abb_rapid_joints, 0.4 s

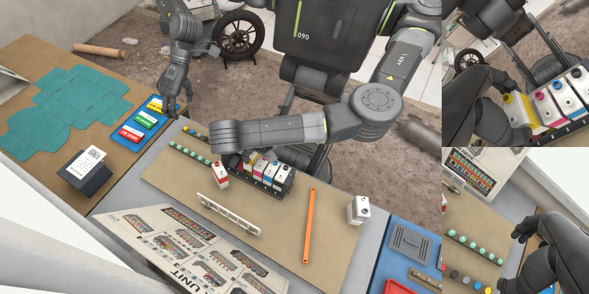R joints 110 71 -108 130 61 -67 65, 421 -273 202, 0 0 -100, 100 0 0, 64, tips 15 7 124, 23 86 125, 6 87 126, -10 40 66, -22 39 59. L joints 85 0 -91 56 118 -106 -120, 421 -25 135, -1 0 -100, 100 1 -1, 49, tips 15 -13 124, 24 -77 125, 6 -77 125, -10 -43 56, -22 -42 51. Torso joints 324. Base. Camera 787 156 772, -44 -35 -83, -53 84 -8
T_ROB_R: MoveAbsJ [110.2,71.5,-108.5,129.5,61.1,-67.3,64.8], vmax, fine, tool0;
T_ROB_R: g_MoveTo 64.1;
T_ROB_R: Set_thumb [14.7,7.1,124.2];
T_ROB_R: Set_index [23.4,86.0,125.3];
T_ROB_R: Set_middle [6.4,86.5,125.6];
T_ROB_R: Set_ring [-9.7,40.0,66.1];
T_ROB_R: Set_little [-21.5,39.1,59.3];
T_ROB_L: MoveAbsJ [85.4,-0.2,-90.8,55.8,117.9,-106.4,-119.7], vmax, fine, tool0;
T_ROB_L: g_MoveTo 49.1;
T_ROB_L: Set_thumb [15.1,-12.9,124.4];
T_ROB_L: Set_index [23.7,-76.9,125.4];
T_ROB_L: Set_middle [6.5,-77.0,125.2];
T_ROB_L: Set_ring [-10.4,-43.3,55.7];
T_ROB_L: Set_little [-22.2,-42.2,51.1];
Set_torso [324.0];
Set_base [0.0,0.0,0.0];

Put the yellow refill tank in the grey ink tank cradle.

T_ROB_R: g_MoveTo 64.4;
T_ROB_R: Set_thumb [15.0,7.0,124.2];
T_ROB_R: Set_index [23.4,85.3,125.2];
T_ROB_R: Set_middle [6.3,87.0,125.6];
T_ROB_R: Set_little [-21.4,39.6,59.3];
T_ROB_L: MoveAbsJ [82.1,-1.0,-93.7,54.0,115.7,-102.8,-122.7], vmax, fine, tool0;
T_ROB_L: g_MoveTo 34.4;
T_ROB_L: Set_thumb [15.6,-29.4,122.4];
T_ROB_L: Set_index [22.7,-68.8,124.4];
T_ROB_L: Set_middle [6.4,-69.9,123.4];
T_ROB_L: Set_ring [-10.7,-42.8,56.2];
T_ROB_L: Set_little [-21.8,-42.2,51.1];
Set_base [-0.1,0.1,0.0];
